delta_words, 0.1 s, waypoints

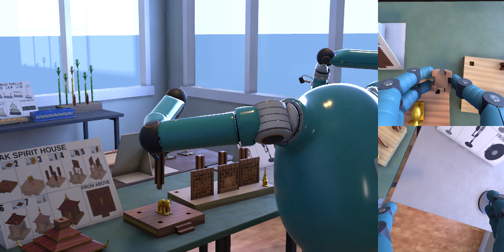R 506 311 2008, -9 92 37, 38 -31 87, 126, tips 0 -75 146, 12 74 147, -12 74 147. L -109 427 1738, -27 90 33, 79 2 61, 20, tips 0 19 145, 12 -18 146, -12 -18 147. Camera 638, 0 18 98, 100 1 0

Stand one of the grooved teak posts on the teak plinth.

R left 1 down 1 tipaway 0t500500500i500500500m500500500 L left 40 near 70 tipnear 2 ccw 2 tipright 1 close 15t500487495i500509497m500511497
